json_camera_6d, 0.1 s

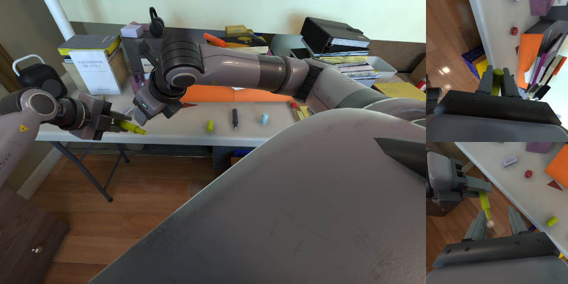R -157 -71 467, -52 26 82, 57 -61 55, 48. L -251 -53 528, 33 3 94, 34 -94 -8, 22. Camera 488, 0 -68 -73
{"right": {"position": [-0.157, -0.071, 0.467], "rotation": [-0.640, -0.751, -0.164, 0.570, -0.607, 0.554], "gripper": 0.048}, "left": {"position": [-0.251, -0.053, 0.528], "rotation": [-0.881, -0.344, 0.325, 0.335, -0.938, -0.085], "gripper": 0.022}}

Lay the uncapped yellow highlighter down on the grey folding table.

{"right": {"position": [-0.181, -0.059, 0.463], "rotation": [-0.682, -0.700, -0.211, 0.481, -0.647, 0.592], "gripper": 0.048}, "left": {"position": [-0.251, -0.053, 0.528], "rotation": [-0.881, -0.344, 0.326, 0.335, -0.938, -0.086], "gripper": 0.000}}
